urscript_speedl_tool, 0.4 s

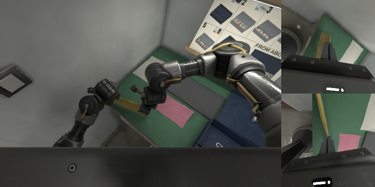R 16 635 291, -17 96 21, 37 -14 92, 2. L -149 635 354, -6 91 41, 35 -36 86, 2. Base. Head 0 60. Camera 783, 0 87 50, 100 0 0

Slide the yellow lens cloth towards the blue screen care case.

speedl(in_tool([0.000, 0.002, -0.001, 0.00, 0.00, 0.00]), a=5) # right
rq_move(242) # right
speedl(in_tool([-0.001, -0.002, -0.001, 0.00, 0.00, 0.00]), a=5) # left
rq_move(242) # left
set_base([0.000, 0.000, 0.000])
set_head([0.00, 0.00])
